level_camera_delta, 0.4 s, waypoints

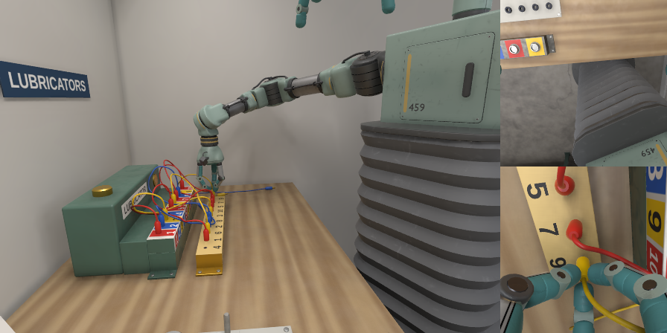R -141 301 962, 0 100 1, -81 0 59, 8, tips 0 -11 147, 11 6 147, -9 6 147. L 135 -134 491, 0 100 0, -48 0 88, 142, tips 0 82 147, 71 -41 147, -71 -41 147. Base. Camera 384, -1 23 97, 100 3 0

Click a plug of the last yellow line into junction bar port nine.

R501502499500500500492t500508497i492495496m508494495 L500500500 B500500500
